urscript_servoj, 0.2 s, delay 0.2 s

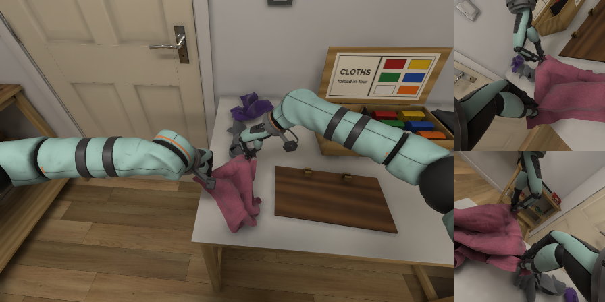R joints 78 36 -63 73 114 -67 -15, 571 -15 109, -1 0 -100, 20 98 0, 0, tips 12 34 105, 18 42 105, 2 40 105. L joints 74 55 -70 120 68 -87 99, 488 99 111, -1 0 -100, -97 24 1, 0, tips 13 -37 105, 19 -45 106, 4 -35 104. Torso joints 221. Base. Head 5 38. Camera 160 8 564, 68 7 -73, 9 -100 -1
servoj([1.3621, 0.6225, -1.0991, 1.2751, 1.9927, -1.1722, -0.2671]) # right
rq_move(255) # right
set_thumb([0.012, 0.034, 0.105]) # right
set_index([0.018, 0.042, 0.105]) # right
set_middle([0.002, 0.040, 0.105]) # right
servoj([1.2859, 0.9597, -1.2299, 2.1022, 1.1863, -1.5123, 1.7215]) # left
rq_move(255) # left
set_thumb([0.013, -0.037, 0.105]) # left
set_index([0.019, -0.045, 0.106]) # left
set_middle([0.004, -0.035, 0.104]) # left
set_torso([0.221])
set_base([0.000, 0.000, 0.0000])
set_head([0.0876, 0.6641])

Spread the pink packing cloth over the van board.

servoj([1.4004, 0.7498, -1.1127, 1.4549, 2.0238, -1.1810, -0.1552]) # right
set_thumb([0.016, 0.063, 0.090]) # right
set_index([0.015, 0.022, 0.096]) # right
set_middle([0.004, 0.033, 0.101]) # right
servoj([1.3365, 1.0222, -1.1801, 2.1317, 1.2901, -1.3958, 1.4626]) # left
set_thumb([0.016, -0.066, 0.091]) # left
set_index([0.015, -0.023, 0.095]) # left
set_middle([0.004, -0.030, 0.100]) # left
set_base([0.000, 0.000, -0.0001])
